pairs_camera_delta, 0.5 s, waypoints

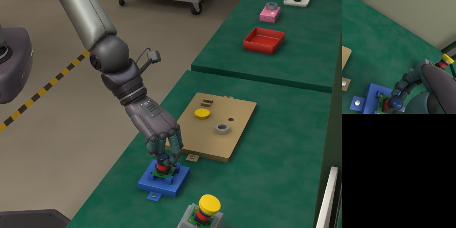R -16 86 1181, 3 84 54, 78 32 -54, 18, tips 15 30 124, 24 63 125, 6 64 125, -10 43 56, -22 42 51. Camera 1577, -3 -84 -54

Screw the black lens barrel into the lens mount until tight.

position x=-2 y=+2 z=+3 rotation rx=+1.2 ry=+28.5 rz=+19.2 grip=-15 thumb thumb_x=+3 thumb_y=+12 thumb_z=-3 index index_x=-1 index_y=-6 index_z=-2 middle middle_x=+0 middle_y=-6 middle_z=-3 ring ring_x=-1 ring_y=+0 ring_z=+1 little little_x=+1 little_y=-1 little_z=+1
